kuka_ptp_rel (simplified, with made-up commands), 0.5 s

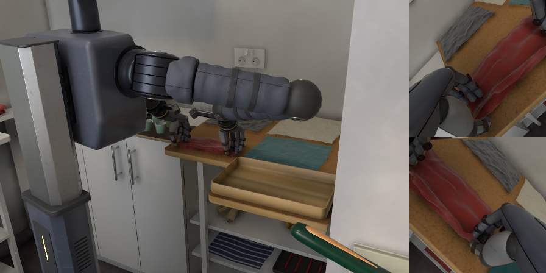R joints 73 59 -105 130 26 -54 69, 432 -157 875, 3 2 -100, 91 41 4, 0, tips 17 45 121, 21 60 125, 4 59 125, -13 54 122, -27 55 109. L joints 57 26 -92 129 15 -101 94, 396 27 886, 7 0 -100, -100 3 -7, 36, tips 15 -21 124, 21 -73 125, 4 -72 125, -13 -73 122, -28 -75 109. Torso joints 720. Base. Camera -543 -867 1421, 71 59 -37, 63 -78 -3

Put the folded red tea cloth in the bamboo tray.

L: PTP_REL {A1 0.08, A2 0.03, A3 -0.69, A4 -0.20, A5 -1.83, A6 0.09, A7 0.05}
